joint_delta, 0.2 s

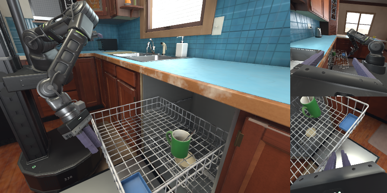R joints 37 56 -63 111 -64 -56 53, 179 -668 661, 37 -30 -88, -64 -77 0, 20. L joints 91 70 103 127 -13 54 102, 382 79 1078, 3 -98 -17, -99 -1 -14, 110. Torso joints 504. Camera 142 -1099 1031, 48 79 -38, 85 -52 -1

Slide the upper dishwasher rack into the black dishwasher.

R459506513478517518505501 L499500500499500500500500
